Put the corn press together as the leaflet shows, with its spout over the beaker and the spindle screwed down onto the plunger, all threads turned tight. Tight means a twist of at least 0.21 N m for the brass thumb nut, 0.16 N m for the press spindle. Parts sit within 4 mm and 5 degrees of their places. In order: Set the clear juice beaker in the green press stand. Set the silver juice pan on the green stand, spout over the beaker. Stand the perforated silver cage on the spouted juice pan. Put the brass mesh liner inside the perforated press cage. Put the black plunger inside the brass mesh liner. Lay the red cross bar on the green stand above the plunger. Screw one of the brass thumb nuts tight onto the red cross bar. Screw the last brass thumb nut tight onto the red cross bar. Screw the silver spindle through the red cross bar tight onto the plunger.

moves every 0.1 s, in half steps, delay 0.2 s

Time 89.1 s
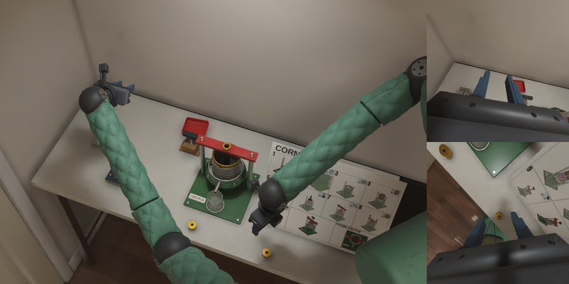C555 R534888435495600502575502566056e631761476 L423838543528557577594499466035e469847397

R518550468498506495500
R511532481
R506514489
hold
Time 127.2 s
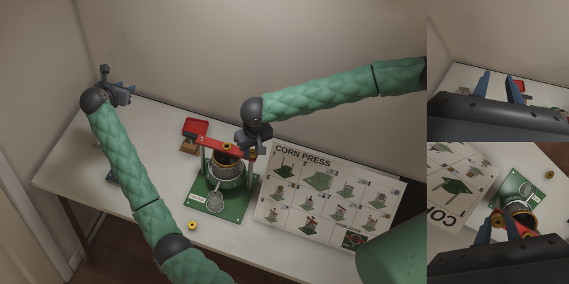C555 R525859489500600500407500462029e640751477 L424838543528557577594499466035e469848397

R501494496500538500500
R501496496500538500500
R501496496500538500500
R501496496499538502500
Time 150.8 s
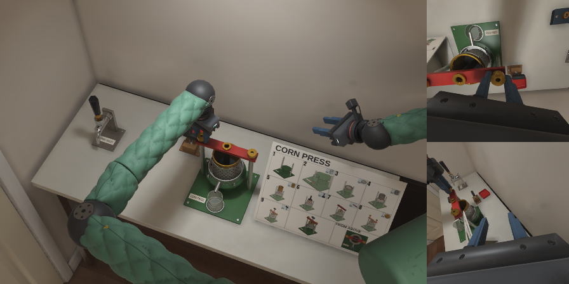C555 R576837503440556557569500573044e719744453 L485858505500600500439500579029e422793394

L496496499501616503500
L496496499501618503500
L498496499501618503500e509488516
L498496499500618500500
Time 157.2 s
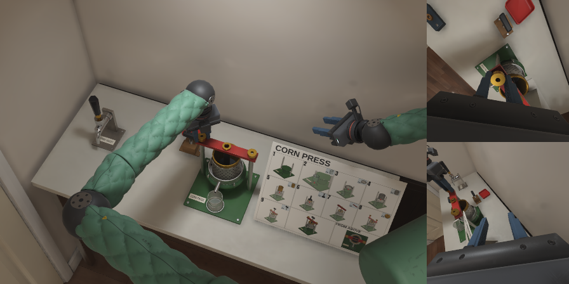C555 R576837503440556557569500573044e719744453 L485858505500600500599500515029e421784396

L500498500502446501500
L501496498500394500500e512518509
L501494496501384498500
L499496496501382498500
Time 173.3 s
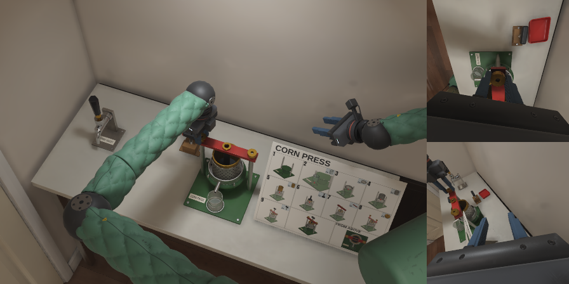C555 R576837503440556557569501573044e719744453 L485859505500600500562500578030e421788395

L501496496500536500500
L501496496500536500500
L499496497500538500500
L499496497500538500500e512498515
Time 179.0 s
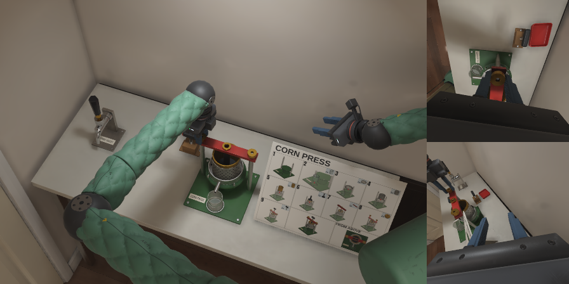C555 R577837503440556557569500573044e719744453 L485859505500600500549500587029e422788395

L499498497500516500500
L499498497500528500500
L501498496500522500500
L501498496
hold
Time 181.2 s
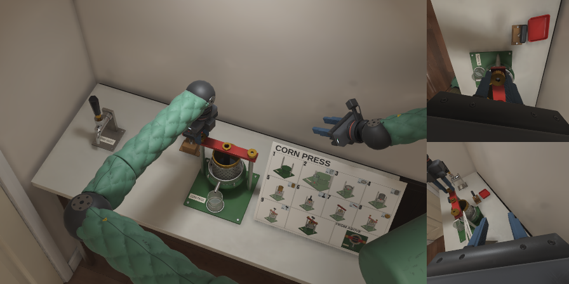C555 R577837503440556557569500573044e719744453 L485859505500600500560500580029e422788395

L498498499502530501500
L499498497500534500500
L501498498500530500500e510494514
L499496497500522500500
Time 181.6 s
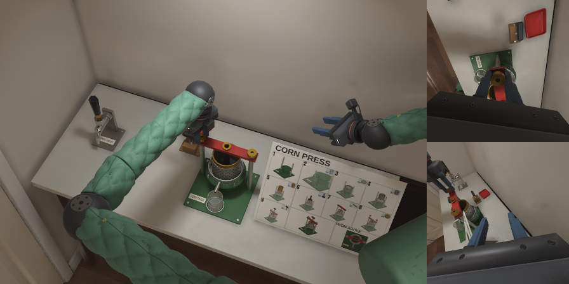C555 R576837503440556557569500573044e719744453 L485859505501600500575499567029e421788395

L499496496500516500500
L501496496500496500500
hold
hold
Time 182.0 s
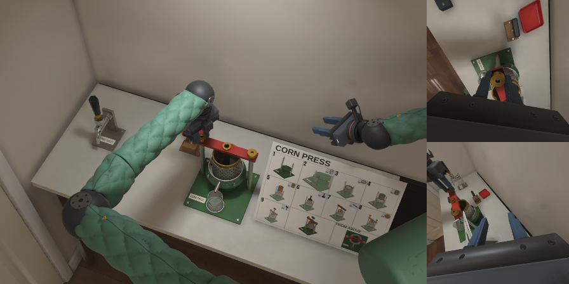C555 R576838503440556557569501573044e719744453 L485859505500600500578500563029e421786395

hold
hold
L499496496500514500500
L499496496500530500500
L499496496500540500500
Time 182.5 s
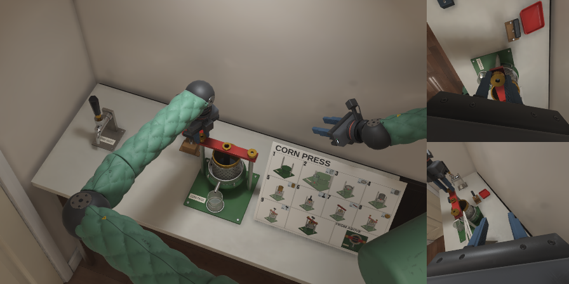C555 R576837503440556557569500573044e719744453 L485859505500600500577500564029e421786395

L499496496500542500500
L499496496500542500500
L499498497500542500500
L499498497500540500500
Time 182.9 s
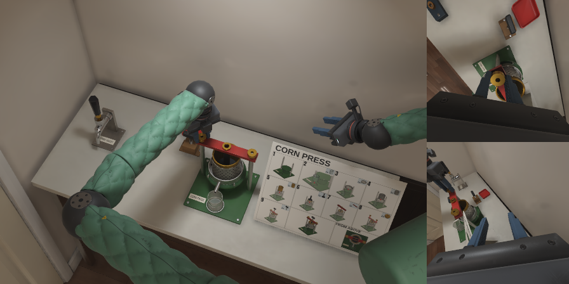C555 R577837503440556557569500573044e719744453 L485859505500600500591500541030e421786395

L499498497500536500500
L499498497500524500500e512498515
hold
hold
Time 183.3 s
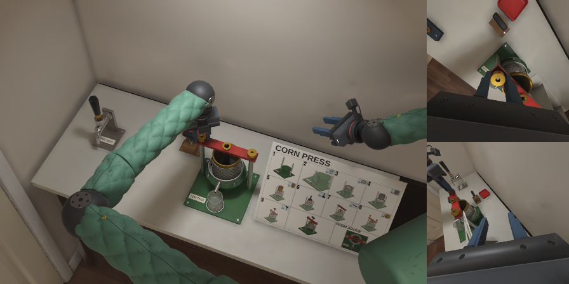C555 R576837503440556557569500573044e719744453 L485859505500600500599500516029e421785396

hold
L499498497500502500515
hold
hold
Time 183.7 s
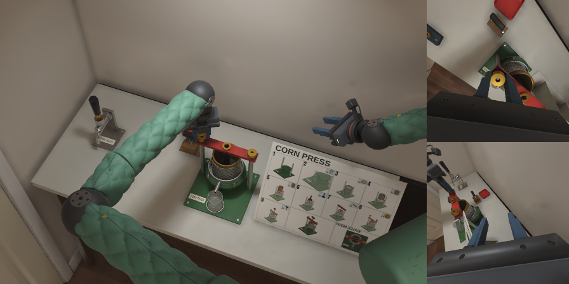C555 R577837503440556557569501573044e719744453 L485859505500600500599500515029e421784396

hold
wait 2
L501488496
L501478496
L499464497502498501500
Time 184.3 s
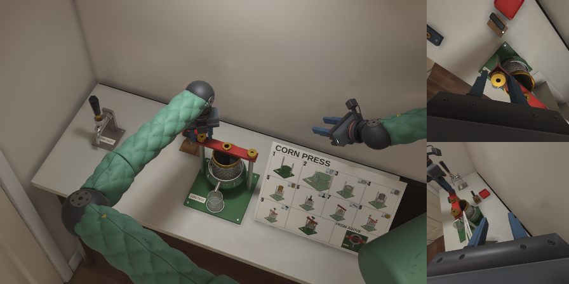C555 R576837503440556557569500573044e719744453 L485859505500600500599500514044e421784396

L498456499500494500500
L497454503500480500500
L497462508500464500500
L495478515500442500500
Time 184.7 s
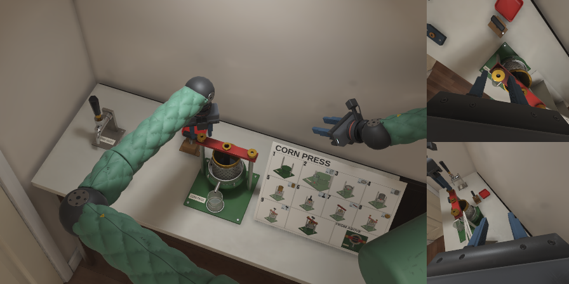C555 R576837503440556557569500573044e719744453 L484852505500600500599500517044e420781396

L492494523500424500500e523508525
L489508524500414500500e526512529
L489512526500406500500e526518527
L486516527500402500500e530524528
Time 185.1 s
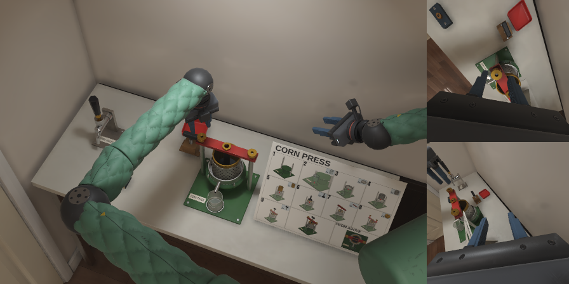C555 R576837503440556557569500573044e719744453 L483849509500600500582500557044e422782398

L488516528500402500500e532524529
L489514526500404500500e532522529
L489514526502402501500e532524529
L488514528502402501500e534526529
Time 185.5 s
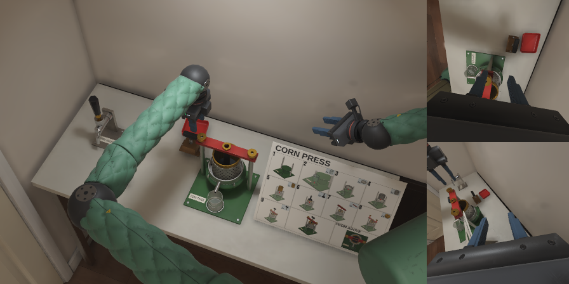C555 R576837503440556557569500573044e719744453 L481852515500600500526500596044e426785401

L489514526500404500500e534522529
L487516525500404500500
L489516524500404500500
L491520520500402500500
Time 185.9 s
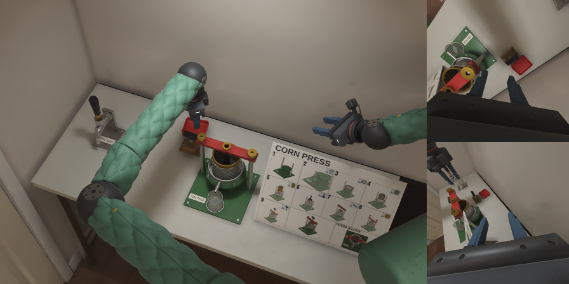C555 R576837503440556557569500573044e719744453 L478856521500600500459500591044e429789404

L492522516502404501503e534524525
L493528514502404501500e534524525
L493526512500404500500e536526524
L492530510500402500500e537530522
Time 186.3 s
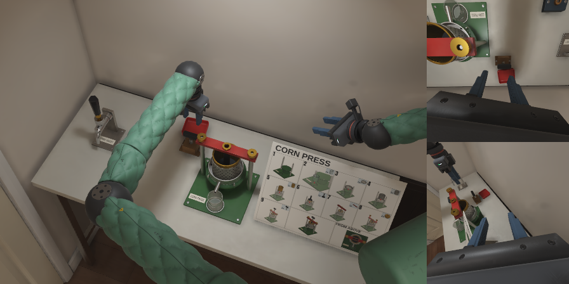C555 R576837503440556557569501573044e719744453 L477861526500600500410500543047e433793406

L495530509500404500500e536530519
L497532509502404501500e537532522
L496530511502402501500e539532523
L494532511500404500500e541528523
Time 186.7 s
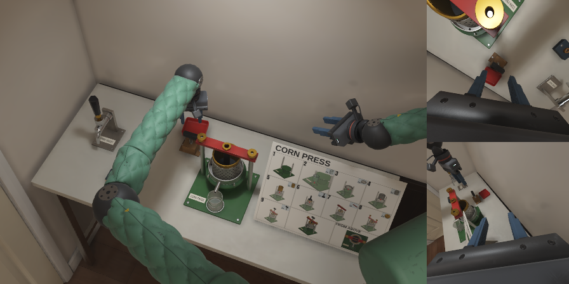C555 R577837503440556557569500573044e719744453 L475868528500600500403500476047e437798407

L492534510500408500500
L494532511502422501500
L494532511502438501500
L495524509502460501500
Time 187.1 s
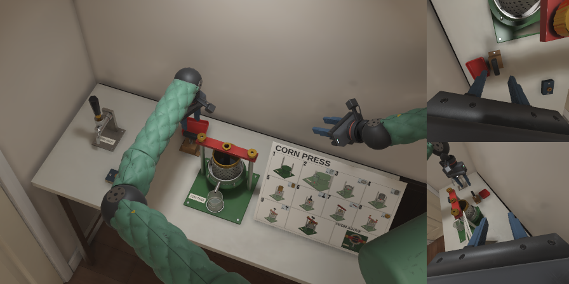C555 R577837503440556557569501573044e719744453 L474875531500600500439500421047e441804409

L496516505501478498500
L497508501
L496502499500498500500
hold
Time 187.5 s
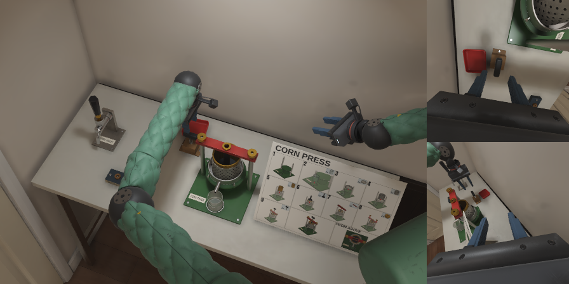C555 R577837503440556557569501573044e719744453 L473880534500600500461500408047e444807410

hold
L499504496502500501497
L499512496500498500500
L499526496500496500500
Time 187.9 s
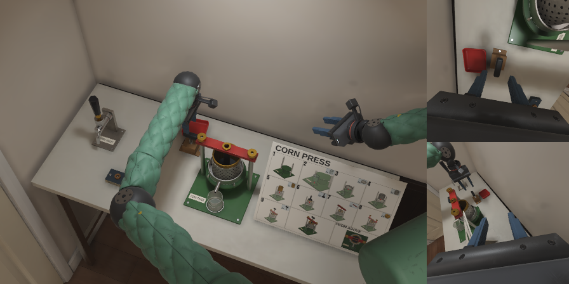C555 R577837503440556557569501573044e719744453 L473881534500600500461500408047e444807410

L501534498500496500491
L501544498500496500500
L501544498500496500500e539516521
L499538496502496501500
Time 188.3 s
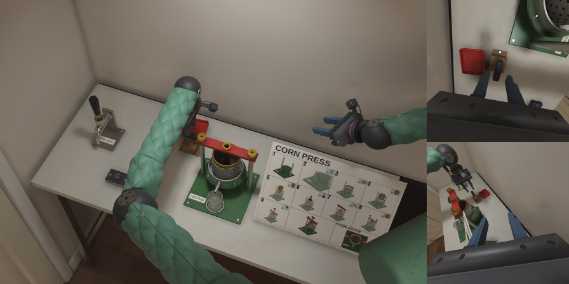C555 R577837503440556557569501573044e719744453 L473888534500600500464500407035e447810410

L497528497
L499518496
L501508498501500498497
L498502499
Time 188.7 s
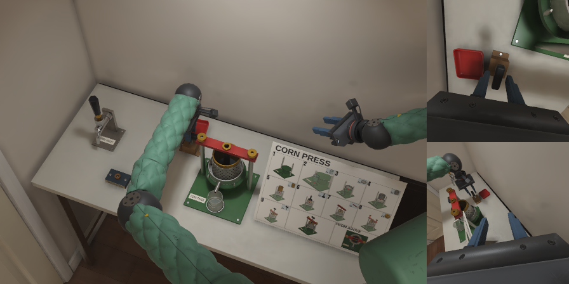C555 R577837503440556557569501573044e719744453 L474895533499600500465500406035e448812410

L499500497500500500500
hold
hold
hold
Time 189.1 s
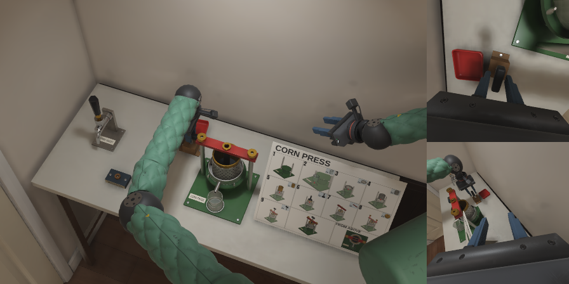C555 R577837503440556557569501573044e719744453 L474896533500600500465500406032e449813410

hold
L499496497500500500475
hold
L499496497
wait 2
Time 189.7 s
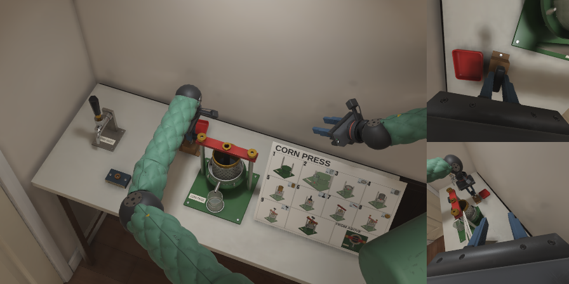C555 R577837503440556557569501573044e719744453 L474896534500600500465500406018e449813411

hold
L499488497
L499478497
L499460497
L498448495
L500432494
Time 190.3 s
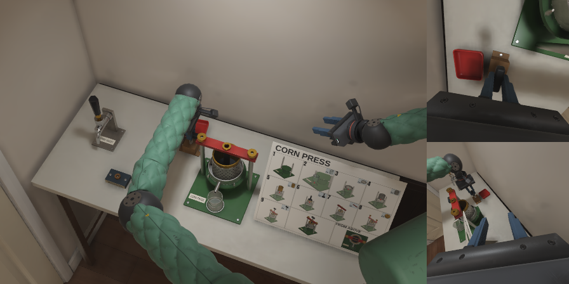C555 R577837503440556557569501573044e719744453 L474892534499600500465500406017e448811410

L503422492e497470514
L509412488e493466512
L510404484e490466509
L516400478e489466507
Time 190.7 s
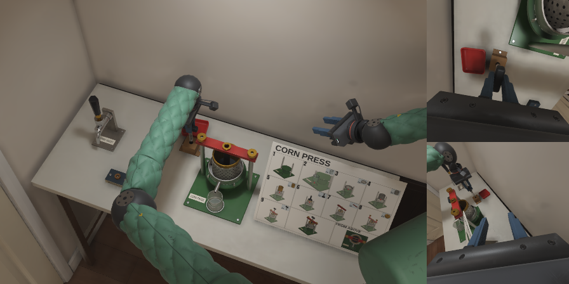C555 R577837503440556557569501573044e719744453 L474880533499600500465500406017e442805409

L520394475
L521392471
L521396471
L524398470
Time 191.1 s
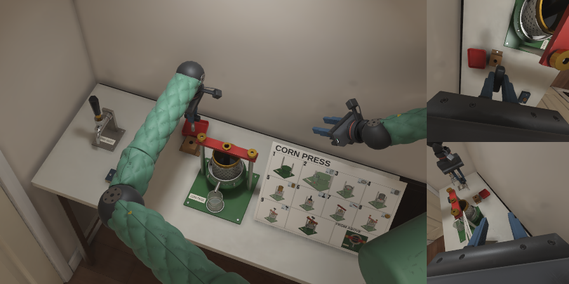C555 R577837503440556557569501573044e719744453 L478859529499600501465500406017e436798407

L529406466499502497500e495470507
L535426455
L544446444
L557468431
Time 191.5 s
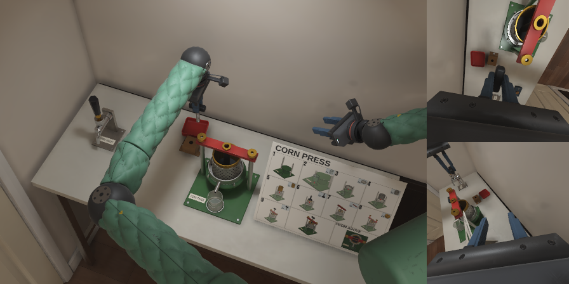C555 R577837503440556557569501573044e719744453 L483839522500600501465501407017e431792405

L564484423
L564498423e497516490
L561506426e498514493
L546510442
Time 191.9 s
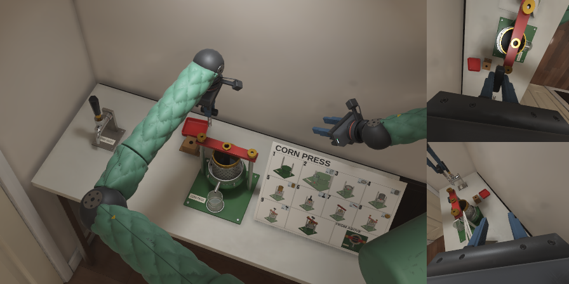C555 R577837503440556557569501573044e719744453 L495834508500600501464501407017e428793400

L535514457
L520514475
L509512486
hold
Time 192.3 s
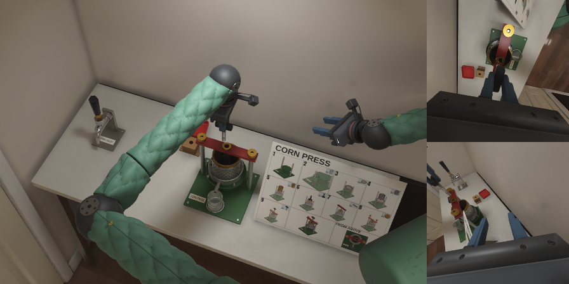C555 R577837503440556557569501573044e719744453 L504836498500600500464500407017e427796398

hold
hold
hold
L501500498
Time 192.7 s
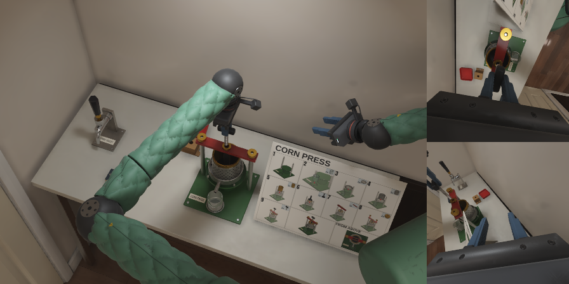C555 R577837503440556557569501573044e719744453 L505838497500600500464500407017e427796398

L501504498502502501500
L501508498
L499508497501500503500
L499510497
L499510497
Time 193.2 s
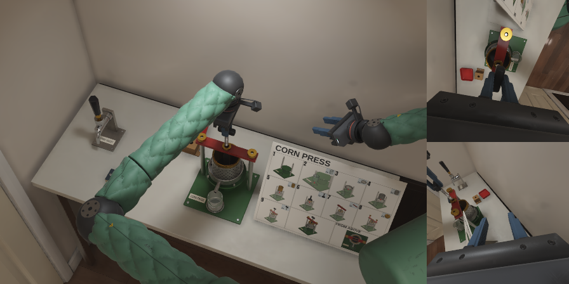C555 R577837503440556557569501573044e719744453 L505840497499600501464501407017e427797398

L499508497
L499508497
L499496497
hold
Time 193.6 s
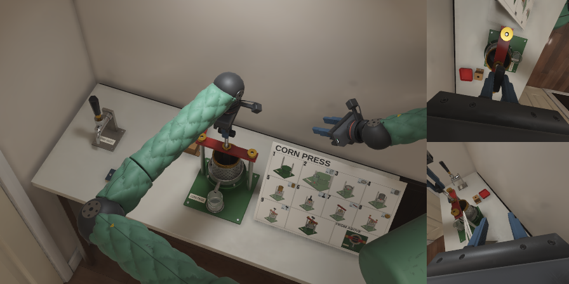C555 R577837503440556557569501573044e719744453 L505842497499600501464500407017e427798397

hold
hold
hold
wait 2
L499500497
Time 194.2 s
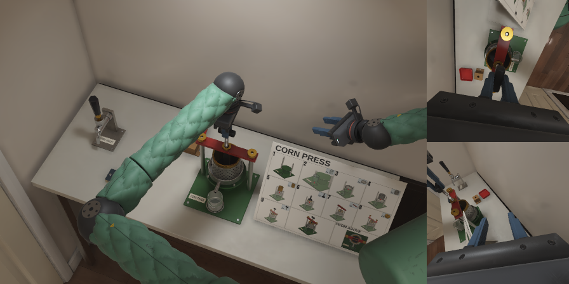C555 R577837503440556557569501573044e719744453 L505841497499600501464500407017e427798397

L499502497
L499506497
L499508497
L499508497
L499506496501498498500
L499496497500500500500
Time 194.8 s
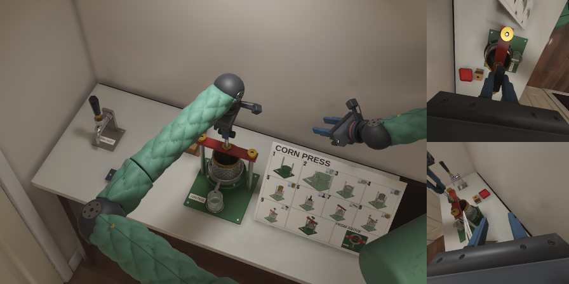C555 R577837503440556557569501573044e719744453 L505843497499600501464500407018e427799397

hold
hold
hold
hold
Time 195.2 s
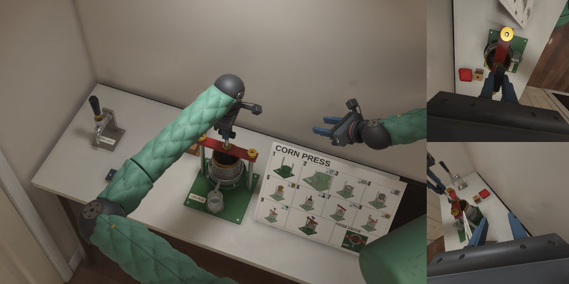C555 R577838503440556557569501573044e719745453 L505843497499600501464500407017e427799397

hold
L499496497501522498504
L499496497501548498500
L499496497501580498500
L499498497501602498500e499480508
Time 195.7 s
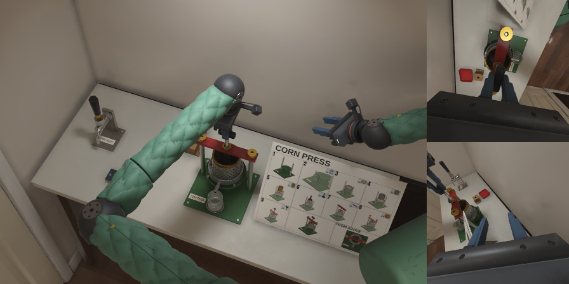C555 R577837503440556557569501573044e719744453 L505843497499600501450500414017e427798397

L499498497502614501500
L497498497502614501500
L497498497502616501500
L497498497502618501500e502480511
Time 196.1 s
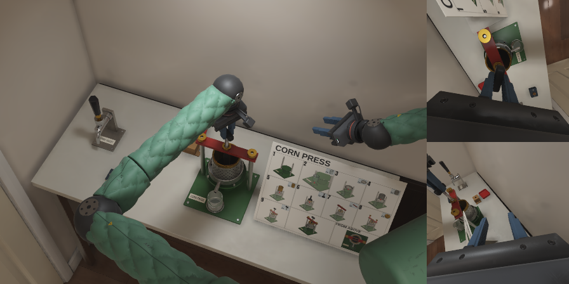C555 R577837503440556557569500573044e719744453 L505843497500600501407501463018e425794397

L497498497502616501500
L497498497502618501500
L497498497502618501500
L497498497502616501500e506484513
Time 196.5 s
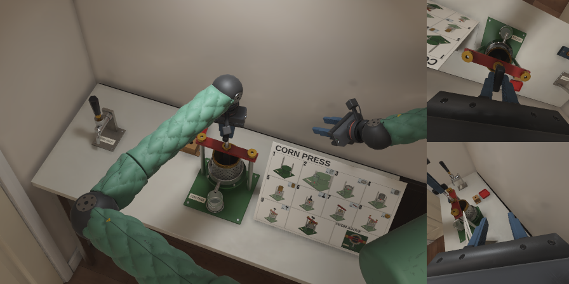C555 R577837503440556557569501573044e719744453 L505843497501600501410501544018e424790398

L497498497502614501500
L497498497502616501500
L496498499502618501500e506484513
L496498499502616501500
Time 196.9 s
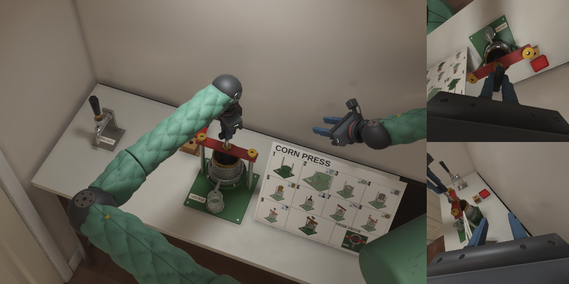C555 R577837503440556557569501573044e719744453 L505843497502600500482500598018e424786398

L496498499502618501500
L496498499502602501540
L496498499502526501540
L496498499502438501540e508508507
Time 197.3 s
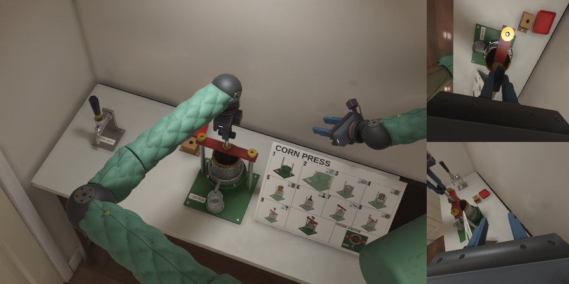C555 R577837503440556557569501573044e719744453 L505843497502600499551500586018e424783399

L497498497501396503540
L501494496501388503527
L501496496499386502500
L501496498500384500500e511518506
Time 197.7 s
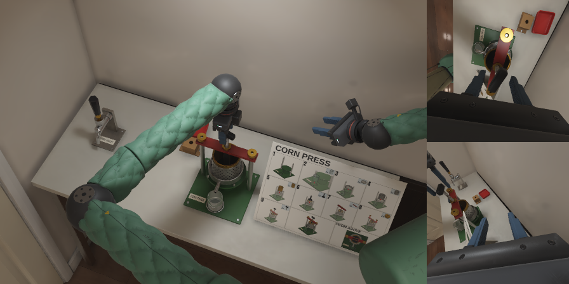C555 R576837503440556557569501573044e719744453 L504843497501600500514500599059e424785399

L499498496500384500500
L499496497500384500500
L499498497498384499500e514524507
L499498497499382497500
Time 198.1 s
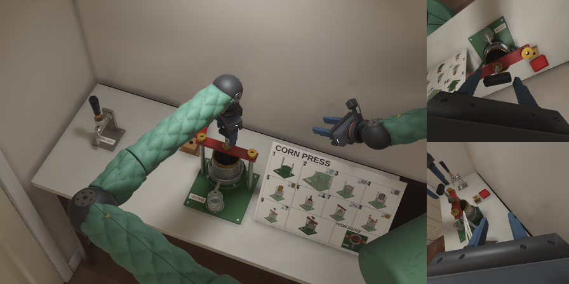C555 R577837503440556557569501573044e719744453 L505843497500600501437500578070e424788398

L499496497500382500500
L499498496500386500500e514524507
L501498498500386500500
L499498497500386500500
